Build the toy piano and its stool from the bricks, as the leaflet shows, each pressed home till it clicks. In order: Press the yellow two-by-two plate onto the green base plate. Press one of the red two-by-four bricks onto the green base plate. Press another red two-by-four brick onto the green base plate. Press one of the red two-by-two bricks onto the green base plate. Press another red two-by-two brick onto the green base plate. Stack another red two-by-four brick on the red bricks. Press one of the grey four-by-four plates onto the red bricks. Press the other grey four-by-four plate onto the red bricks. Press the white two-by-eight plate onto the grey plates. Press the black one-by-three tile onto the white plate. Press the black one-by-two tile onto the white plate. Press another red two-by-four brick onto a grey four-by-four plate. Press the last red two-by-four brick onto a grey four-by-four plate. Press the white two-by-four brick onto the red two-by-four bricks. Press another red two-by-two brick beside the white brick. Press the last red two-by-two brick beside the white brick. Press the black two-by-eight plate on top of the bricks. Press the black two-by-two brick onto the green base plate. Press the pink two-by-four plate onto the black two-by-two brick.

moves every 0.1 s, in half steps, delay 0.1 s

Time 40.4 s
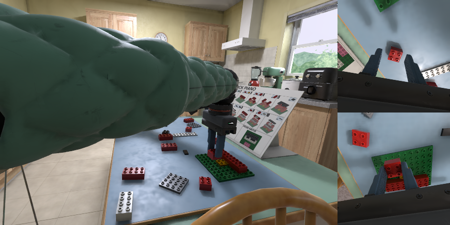C513 R539561369499600500469500595030e461502268 L553563423500600500410500544047e454529499

R541532484501504497500 L498514510
R520530490
R505520497
hold
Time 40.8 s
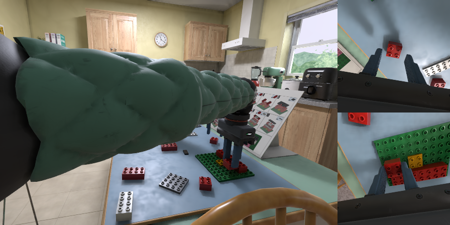C513 R549567365500600500471500596030e462506272 L554566427500600500413500549047e453530501

hold
hold
hold
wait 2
L499498498
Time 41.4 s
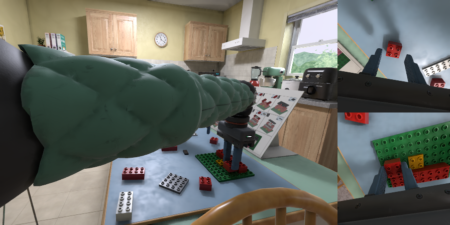C513 R549569366500600500471500596030e463507272 L554566427500600500413500549047e453530501

hold
hold
L496496497
hold
R497498499 L497498499
